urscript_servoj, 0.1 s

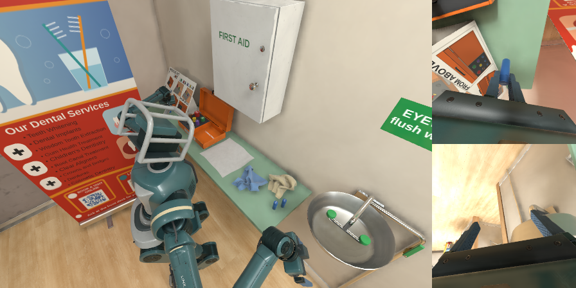R joints 100 90 -78 120 -105 86 -132, 430 -450 181, 54 -20 -82, 35 94 0, 110. L joints 83 131 -78 97 71 -78 55, 111 760 122, 3 50 -87, -100 6 0, 19. Torso joints 268. Base. Camera 117 -575 935, 18 70 -69, 96 -28 -4
servoj([1.7433, 1.5790, -1.3611, 2.0923, -1.8394, 1.4977, -2.3007]) # right
rq_move(0) # right
servoj([1.4458, 2.2816, -1.3659, 1.6924, 1.2423, -1.3549, 0.9593]) # left
rq_move(212) # left
set_torso([0.268])
set_base([0.000, 0.000, 0.0000])

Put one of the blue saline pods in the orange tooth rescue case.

servoj([1.4559, 2.3088, -1.3573, 1.7890, 1.2721, -1.3392, 0.8980]) # left
rq_move(223) # left
set_base([0.000, 0.000, -0.0001])
